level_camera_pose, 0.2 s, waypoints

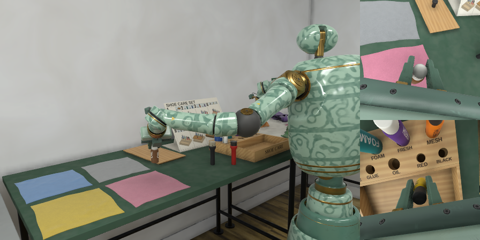R 421 324 1612, -16 97 20, 77 0 64, 24. L -114 301 1115, -17 65 74, 98 0 22, 23. Base. Camera 466, -1 18 98, 100 3 0
R605581653484597520577500564024 L472575529483565574598500522023 B500500500

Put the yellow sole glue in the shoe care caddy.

R596581648483597519577501564019 L472575529483565574598500522019
